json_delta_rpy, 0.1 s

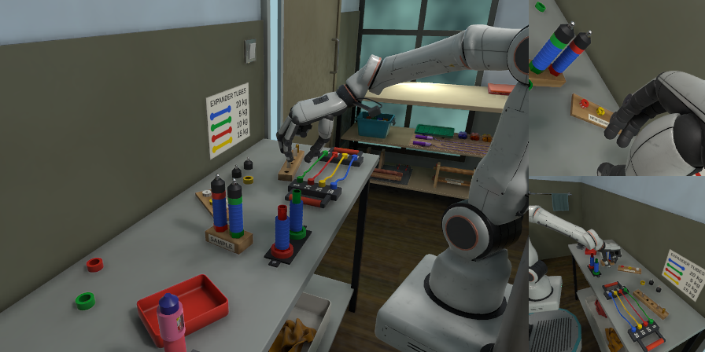R 539 -6 172, 28 4 -96, 66 72 22, 32, tips 21 39 176, 33 93 178, 9 93 178, -14 58 94, -30 56 84. Base. Camera -73 828 567, 61 -68 -41, -75 -66 -1

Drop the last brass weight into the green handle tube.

{"arm": {"position": {"x": 13.7, "y": -18.9, "z": -1.8}, "rotation": {"roll": 0.3, "pitch": -2.8, "yaw": -3.3}}}
